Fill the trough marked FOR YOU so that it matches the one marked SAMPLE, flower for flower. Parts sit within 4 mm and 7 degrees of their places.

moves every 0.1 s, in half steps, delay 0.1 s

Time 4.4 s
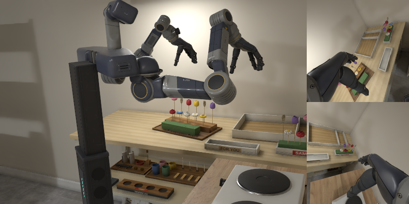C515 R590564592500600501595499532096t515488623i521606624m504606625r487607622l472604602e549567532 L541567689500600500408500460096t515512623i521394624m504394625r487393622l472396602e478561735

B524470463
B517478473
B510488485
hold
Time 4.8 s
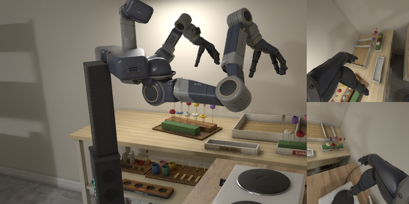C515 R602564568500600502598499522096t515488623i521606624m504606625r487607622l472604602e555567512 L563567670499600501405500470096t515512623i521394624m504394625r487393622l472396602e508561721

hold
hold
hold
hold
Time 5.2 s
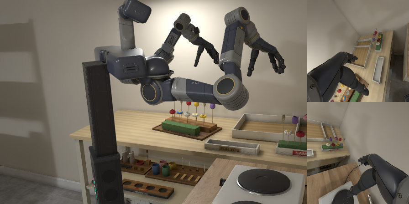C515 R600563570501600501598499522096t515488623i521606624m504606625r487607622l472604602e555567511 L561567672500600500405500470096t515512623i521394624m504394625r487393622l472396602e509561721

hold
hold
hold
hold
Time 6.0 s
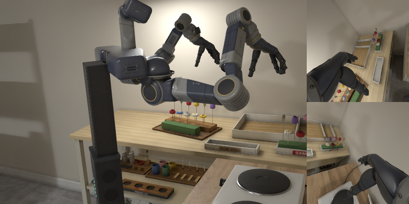C515 R601564569501600501598499521096t515488623i521606624m504606625r487607622l472604602e555567511 L562567671500600500404500470096t515512623i521394624m504394625r487393622l472396602e510561720

Li495500500m501559464r501561474l505549500
Lm502544455r502555453l507563474
Li498500500m502520465r500531451l504544454
Lr500508472l501516461
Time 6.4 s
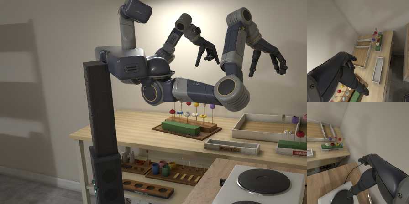C515 R601564569501600501598499521096t515488623i521606624m504606625r487607622l472604602e555567511 L562567671500600500405500470072t515512623i516396624m505454587r488457587l478456592e510561720

Lm500502493r501501488l500501482
Lm500501495r501500495l500500494
L494506506502498501500t500493501i500507501m500500497l501500496
L486522518504496499500t500488501i500511501l501499497e470500520
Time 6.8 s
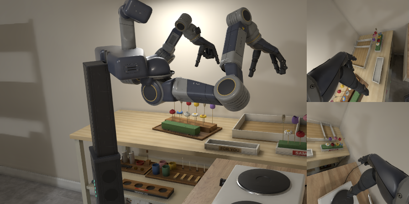C515 R601564569501600501598499521096t515488623i521606624m504606625r487607622l472604602e555567511 L562567671500600500405500470071t515512623i516395624m506457575r490460567l478462562e510561720

L476542534509492497500t500487501i500512501e440492535
L464560552514486496500t500490500i500505500e422492540
L457572562516484497500t500491501i500510501m500500499r500500499l500500499e416502538
L456580566518482497500t500497500i500503500r500500499e416508534
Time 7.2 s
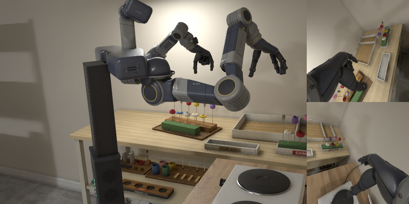C515 R601564569501600501598499521096t515488623i521606624m504606625r487607622l472604602e555567511 L557578680501600509407505463050t515497624i516407625m506456575r490460566l479461560e498560727

L457582568520482498500t500492500i500508500e416506527
L457582568520482498500t500482499i500516500m500500497r500499498l500500498e416498519
L455584567520482498500t500498500i500504500m500500501r500500501l501500500e424510515
L455584567520482498500t500506500i500495500m500500501l500500501e436524511
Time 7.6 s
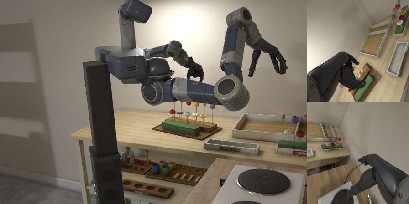C515 R601564569501600501598499521096t515488623i521606624m504606625r487607622l472604602e555567511 L547597696501597524414513451030t515484624i515421626m506456572r490459565l478461558e479561733

L456582566520482496500e446528506
L457582568520482496500e449528502
L457584568520482498500e453532502
L457584568520482498500e460532500
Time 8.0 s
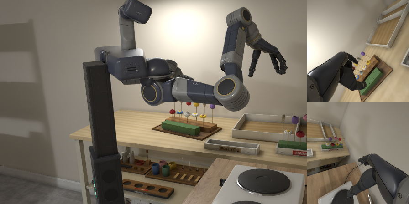C515 R601564569501600501598499521096t515488623i521606624m504606625r487607622l472604602e555567511 L538616712499592538421523442044t515494625i515413626m506456574r490460566l478461560e465566735

Re500500500 L457584568520482496500e461542496
L457584568520482496500e464548495
L457584568520482496500e471546493
L457584568520482496500e482542492
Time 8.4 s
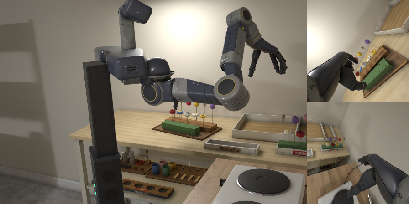C515 R601564569501600501598499521096t515488623i521606624m504606625r487607622l472604602e555567511 L529635728495586551431533436044t515494625i515413626m506456574r490460566l478461560e456576734

L464584566518484497500e492540493
L475582565515486499500e502542492
L489576561513488498500e513542494
L508570553509492499500
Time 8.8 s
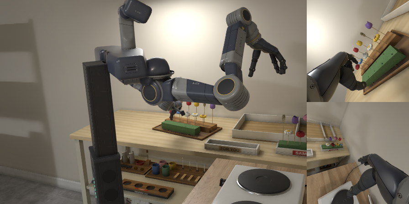C515 R601564569501600501598499521096t515488623i521606624m504606625r487607622l472604602e555567511 L522653743489579561439543433044t515494625i515413626m506456574r490460566l478461560e453585732

L519558544
L520540530e506538489
L513522517501500498500e494536487
L504508508e496518494
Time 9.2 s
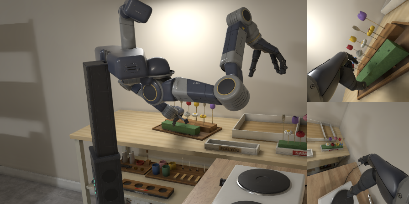C515 R601564569501600501598499521096t515488623i521606624m504606625r487607622l472604602e555567511 L526665752488577562441545433044t515494625i515413626m506456574r490460566l478461560e456593730

hold
hold
hold
hold
hold
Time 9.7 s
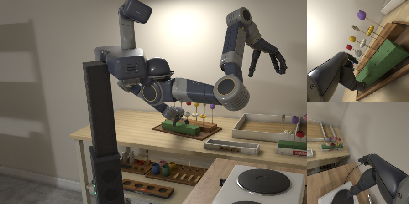C515 R601564569501600501598499521096t515488623i521606624m504606625r487607622l472604602e555567511 L526666753488577563441546433044t515494625i515413626m506456574r490460566l478461560e455596730

L499498497
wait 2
L503512509485500514500
L508524520471500526500
L511524518468500527500
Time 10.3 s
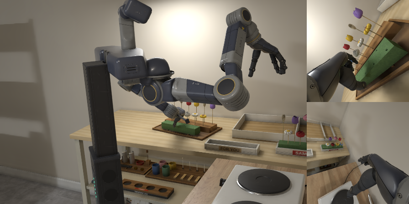C515 R601564569501600501598499521096t515488623i521606624m504606625r487607622l472604602e555567511 L527668754482581556438536430044t515494625i516413626m506456574r490460566l478461560e456595730

L510522514471500524500t500496500i500503500
L510520514477500520500t500495500i500504500
L509518511481500515500e530486505
L503508505489500509500t500496500i500499500
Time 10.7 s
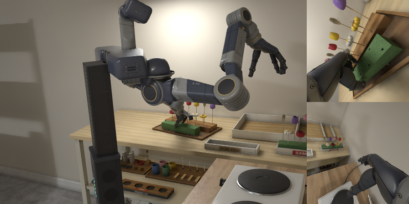C515 R601564569501600501598499521096t515488623i521606624m504606625r487607622l472604602e555567511 L529673757467586539435509425040t515490625i515415626m506456574r490460566l478461560e461591732

Lt500497500
Lt500497500
Lt500497500
Lt500497500
Lt500497500
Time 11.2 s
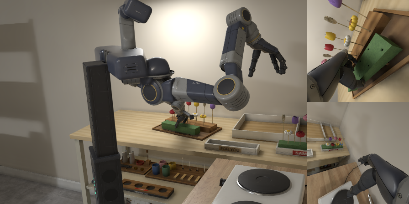C515 R601564569501600501598499521096t515488623i521606624m504606625r487607622l472604602e555567511 L529674757465586536434505425036t515486625i515414626m506456574r490460566l478461560e463589732

Lt500499500i500502500
Lt500492499i500509500m500500498r500500498l501500499
Lt501484498i501517499m500500497r500500497l501500497
Lt501479496i501520498m500500497
Lm500500497r500500497l501500497
Lt502477495i502521496m500500497r500500497l501500497
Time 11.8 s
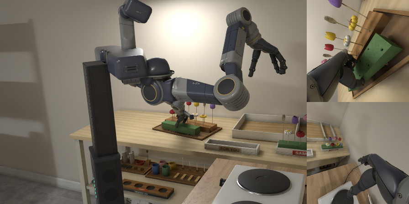C515 R601564569501600501598499521096t515488623i521606624m504606625r487607622l472604602e555567511 L529674757465586536434505425031t515483624i515418626m506456571r490460564l479461557e463589732

L497490497m500500497r500500497
L494478492500502500500m500500497r500500497l500500498
L497472476500512500500i501522497m500500497r500500497l500500498
L504472455500524500500
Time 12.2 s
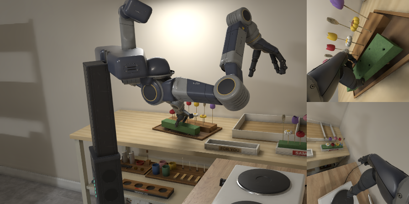C515 R601564570501600501598499521096t515488623i521606624m504606625r487607622l472604602e555567511 L529671756466586537433505426031t516483624i516418625m506456567r491460560l479461554e462588733

L514476431500542500500m500500497r500499498l500499498e491476503
L523480411500558500500e491474503
L528482400500566500500t500479496m500499498e492472504
L529484398500568500500m500499498r499499499l500499499e501470504
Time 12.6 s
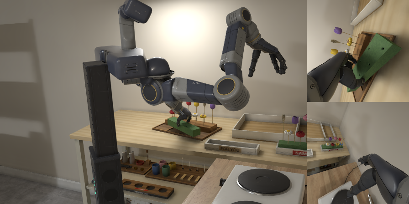C515 R601564569501600501598499521096t515488623i521606624m504606625r487607622l472604602e555567511 L533667740481586547411505455031t516482624i515417625m506456564r491460558l479460552e458583733

L532488407500568500500e505474504
L539492418498570499500e511470504
L545494426498570499500r500499499l500499499e520470504
L549496434498570499500e528472503
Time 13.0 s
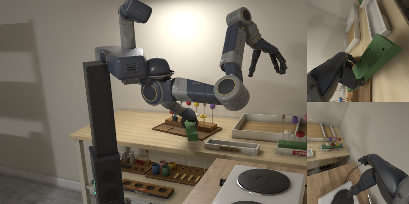C515 R601564569501600501598499521096t515488623i521606624m504606625r487607622l472604602e555567511 L543665720507586550400505507031t516483624i515418625m506455562r490459557l478459551e459577734

L551498439498570499500e535478501
L551498439499570497500e544480501
L553498441499568497500e546488500
L554496444500568500500
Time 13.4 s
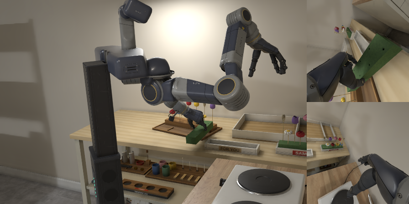C515 R601564569501600501598499521096t515488623i521606624m504606625r487607622l472604602e555567511 L555665706532586539418505557031t515483624i515418625m506455562r490458556l478458551e467571735

L556496449500570500500
L559496454498570499500
L560496458498570499500
L561494461498568499500
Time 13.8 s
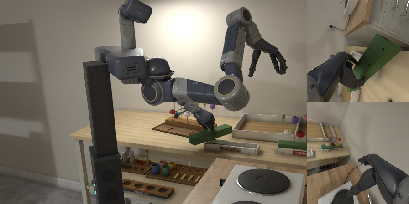C515 R601564569501600501598499521096t515488623i521606624m504606625r487607622l472604602e555567511 L569665694547587516459505591031t515483624i515418625m506455562r490458556l478458551e479572734

L563496461498568499500
L563496461500570500500
L557498462500566500500t499478495r500499500
L552502464500560500500
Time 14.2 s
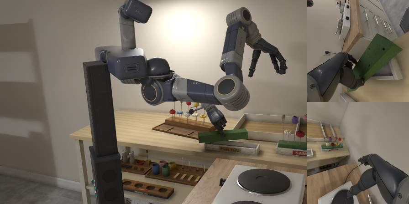C515 R601564569501600501598499521096t515488623i521606624m504606625r487607622l472604602e555567511 L583665684549586490512505599031t515483624i515418625m506455562r490458556l478458551e498578728

L536506472500550500500
L521508480500536500500
L507506490500520500500
hold
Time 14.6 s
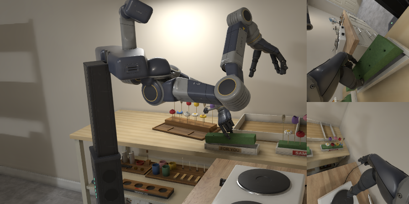C515 R601564569501600501598499521096t515488623i521606624m504606625r487607622l472604602e555567511 L591667678543586474544505589031t514483624i515418625m506455562r490457556l478458550e516585714

hold
hold
hold
hold
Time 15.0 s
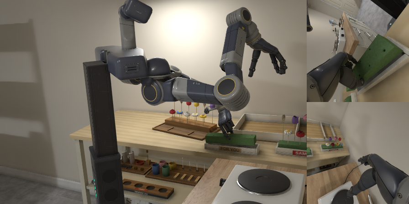C515 R601564569501600501598499521096t515488623i521606624m504606625r487607622l472604602e555567511 L591667678542586473545505589031t514483624i515418625m506455562r490457556l478458550e518586713

L504502499503498505500
L511506499505496510500t502478496
L509508499504498508500
L502512501
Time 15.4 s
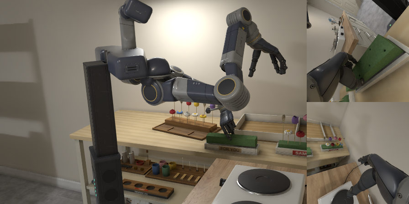C515 R601564569501600501598499521096t515488623i521606624m504606625r487607622l472604602e555567511 L593668678539589476544505590031t514483624i515418625m506455562r490457556l478458550e520587710

L496516501
L496518501t501483497i502517498
L496520499t500494499i500506500
L494520498t500501500i500499500
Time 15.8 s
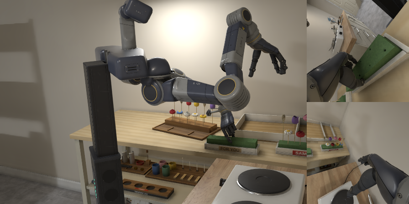C515 R601564569501600501598499521096t515488623i521606624m504606625r487607622l472604602e555567511 L593673678538589476544505590032t514483625i515418625m506455562r490457556l478458550e522590707

Lt500502500i500498500
L496500501t500503500i500497500
Lt500504500i500496500
Lt501509500i500494500m500501505r500501502l500502503
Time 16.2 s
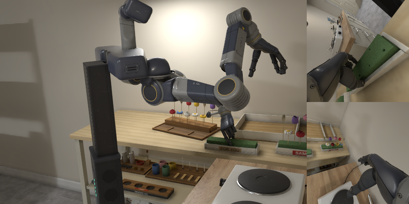C515 R601564569501600501598499521096t515488623i521606624m504606625r487607622l472604602e555567511 L593675678538589476544505590036t514486624i515415626m506455562r490457556l478458550e522592706

Li500497500m500501506r500502506l500501503
Lt501505500i500501500m500499507r500501504l501502506
Li500502500m500500506r500501503l501501503
Lm500500505r500500502l500500502
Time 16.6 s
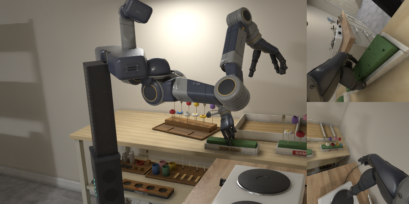C515 R601564569501600501598499521096t515488623i521606624m504606625r487607622l472604602e555567511 L593675678538589476544505590045t515494625i515412626m506456569r490459561l479460555e522592706

Lm500501504l500500502
L496498501r500500502
Lr500500502
Lr500500502l500500502
L496488499r500500502
L496470499500498500500
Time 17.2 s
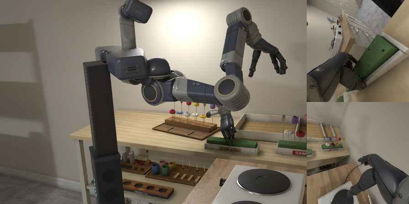C515 R601564569501600501598499521096t515488623i521606624m504606625r487607622l472604602e555567511 L592675678538589476544505590045t515494625i515412626m506457574r490459564l478461558e522592706

L490460505500490500500r500501501
L481462515500476500500
L467468523500458500500e436452568
L457472530500444500500
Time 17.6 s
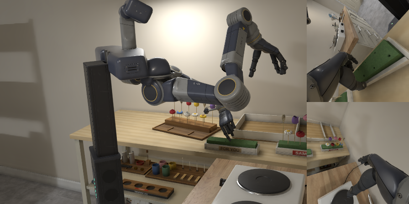C515 R601564569501600501598499521096t515488623i521606624m504606625r487607622l472604602e555567511 L591668680540589480535505593045t515494625i515412626m506457574r490460566l478461559e516585714

L451472535500434500500
L451470535498430499500
L448470536498428499500
L445470539500428500500
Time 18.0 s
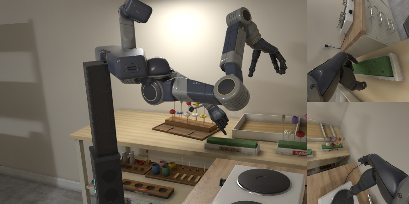C515 R601564569501600501598499521096t515488623i521606624m504606625r487607622l472604602e555567511 L581662688545589501487505599045t515494625i515412626m506457574r490460566l478461559e496573729

L441472546500428500500
L437474553501428498500
L433474558501428498500
L433474558500428500500e454456498
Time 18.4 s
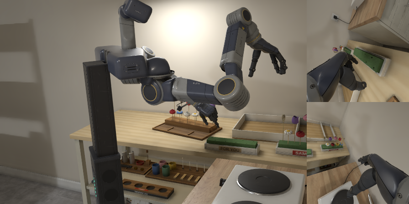C515 R601564569501600501598499521096t515488623i521606624m504606625r487607622l472604602e555567511 L568656700537589525436505577045t515494625i515412626m506457574r490460566l478461559e481559732

L434474561502430501500e445480501
L437478564502430501500e449496502
L451484573506436500500t500496500i500504500e470498501
R498500499 L476494587513448500500
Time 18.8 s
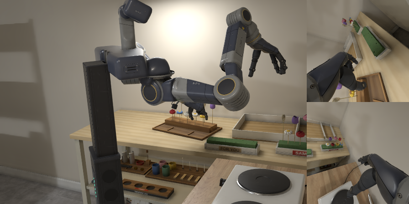C515 R601564569501600501598499521096t515488623i521606624m504606625r487607622l472604602e555567511 L553650714519589541405506531045t515494625i515412626m506457574r490460566l478461559e468553733

L502502599519456500500i500504500e513522504
L516508608523462501500t500497500i500504500e521538507
L520510607523468501500t500497500i500504500e514556509
L520510601523472501500t500497500e521554507
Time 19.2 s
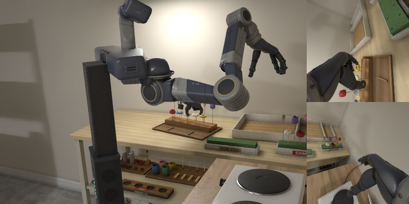C515 R601564569501600501598499521096t515488623i521606624m504606625r487607622l472604602e555567511 L550650736501583555400504496038t515490625i515417626m506457574r490460566l478461559e469557733

L515508585518474502500t500499500
L511504558515482500500t500493499i500508499m500500499r500500499l501500499
L506502533509490499500t500499500i500502500m500500501r500500501l501500500
L503500511t500499500i500499500
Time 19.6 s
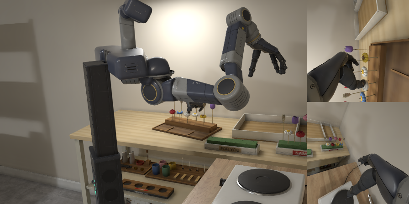C515 R601564569501600501598499521096t515488623i521606624m504606625r487607622l472604602e555567511 L553652756489575565403505477033t515487624i515422625m506457574r490460565l478461559e473566734

L501498503502500501500m500500501
hold
hold
hold
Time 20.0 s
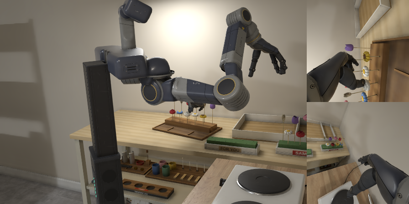C515 R601564569501600501598499521096t515488623i521606624m504606625r487607622l472604602e555567511 L554652757487574566403505476032t515486624i515421625m506457575r490460566l479461559e474567734

hold
L499498497
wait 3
L499512502e497520501
L501522504e493542502
L500524506e494540500
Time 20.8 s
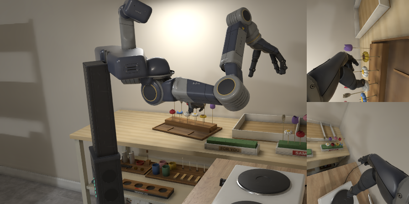C515 R601564569501600501598499521096t515488623i521606624m504606625r487607622l472604602e555567511 L554654758487574566403505476032t515486624i515421625m506457575r490460566l479461559e474568734

L500520506e500522500
L498516506
L497512503t500495500i500504500
L496504505i500505500
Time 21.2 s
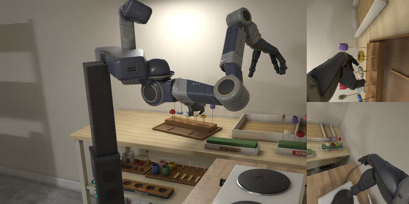C515 R601564569501600501598499521096t515488623i521606624m504606625r487607622l472604602e555567511 L554659759487574566403505476032t515486624i515421625m506457575r490460566l479461559e473574734

L497502501t500495500i500505500
L498500499t500496500i500505500
Lt500496500i500505500
Lt500496500i500505500
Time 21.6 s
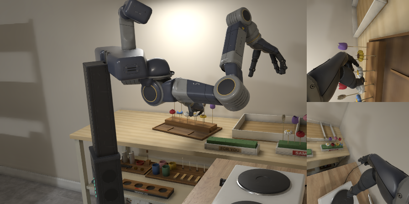C515 R601564569501600501598499521096t515488623i521606624m504606625r487607622l472604602e555567511 L554659760488574566403505476023t515480624i515427626m506457575r490460566l479461559e473575734

Lt500499500i500502500
Lt500495499i500506499m500500498r500499498
Lt501490498i501510498m500500497r500500497l500500497
Lm500500497
L496492499499500496500t501488498i502512498m500500497r500500497
L494480500498500493500m500500497r500500497l501500498
